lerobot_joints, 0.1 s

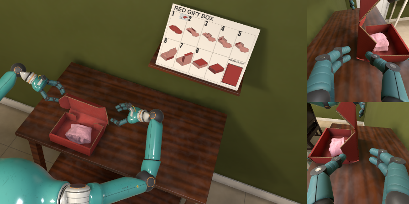R joints 78 59 -7 81 113 -87 28, 603 -190 156, 9 87 -48, 99 -2 15, 56, tips 0 -37 145, 12 36 146, -12 36 146. L joints 79 53 -11 84 108 -83 30, 607 131 140, 8 -88 -48, -99 0 -17, 35, tips 0 27 146, 12 -26 147, -12 -25 147. Torso joints 297. Base. Camera -385 -547 1455, 66 12 -74, 32 -94 13
{"right_j1.pos": 77.6, "right_j2.pos": 59.4, "right_j3.pos": -7.3, "right_j4.pos": 80.8, "right_j5.pos": 113.0, "right_j6.pos": -87.1, "right_j7.pos": 27.9, "right_grip.pos": 44, "right_thumb_x.pos": 0.0, "right_thumb_y.pos": -37.1, "right_thumb_z.pos": 145.4, "right_index_x.pos": 11.5, "right_index_y.pos": 35.7, "right_index_z.pos": 146.4, "right_middle_x.pos": -11.5, "right_middle_y.pos": 35.7, "right_middle_z.pos": 146.4, "left_j1.pos": 79.2, "left_j2.pos": 53.5, "left_j3.pos": -10.6, "left_j4.pos": 84.0, "left_j5.pos": 107.8, "left_j6.pos": -82.8, "left_j7.pos": 30.5, "left_grip.pos": 28, "left_thumb_x.pos": 0.0, "left_thumb_y.pos": 26.7, "left_thumb_z.pos": 145.6, "left_index_x.pos": 11.5, "left_index_y.pos": -25.7, "left_index_z.pos": 146.8, "left_middle_x.pos": -11.5, "left_middle_y.pos": -25.5, "left_middle_z.pos": 146.7, "t1.pos": 297.3, "forward.pos": 0.0, "left.pos": 0.0, "turn_left.pos": 0.0}

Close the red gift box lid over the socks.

{"right_j1.pos": 78.0, "right_j2.pos": 62.0, "right_j3.pos": -9.0, "right_j4.pos": 85.2, "right_j5.pos": 112.3, "right_j6.pos": -86.5, "right_j7.pos": 31.8, "right_grip.pos": 45, "right_thumb_x.pos": 0.0, "right_thumb_y.pos": -36.8, "right_thumb_z.pos": 145.3, "right_index_x.pos": 11.5, "right_index_y.pos": 36.0, "right_index_z.pos": 146.4, "right_middle_x.pos": -11.5, "right_middle_y.pos": 35.6, "right_middle_z.pos": 146.4, "left_j1.pos": 79.8, "left_j2.pos": 54.2, "left_j3.pos": -11.0, "left_j4.pos": 83.9, "left_j5.pos": 107.4, "left_j6.pos": -83.6, "left_j7.pos": 31.1, "left_grip.pos": 28, "left_thumb_x.pos": 0.0, "left_thumb_y.pos": 26.9, "left_thumb_z.pos": 145.8, "left_index_x.pos": 11.5, "left_index_y.pos": -25.6, "left_index_z.pos": 146.6, "left_middle_x.pos": -11.5, "left_middle_y.pos": -25.7, "left_middle_z.pos": 146.7, "t1.pos": 298.1, "forward.pos": -0.2, "left.pos": 0.1, "turn_left.pos": 0.0}
